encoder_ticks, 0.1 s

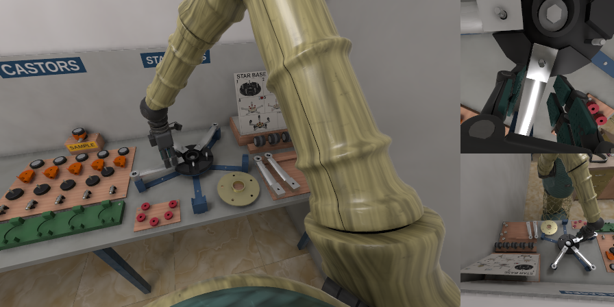R joints 135 2 24 100 -28 -42 -59, 744 -31 95, 0 0 -100, -99 -11 0, 44. Torso joints 576. Base. Head -24 42. Camera 128 -34 624, 68 -30 -66, -40 -91 0
3589,2073,2320,3185,1735,1571,1377,44,576,0,0,2048,1776,2521

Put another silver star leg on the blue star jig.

3637,2085,2302,3211,1768,1559,1433,44,576,0,0,2048,1778,2521
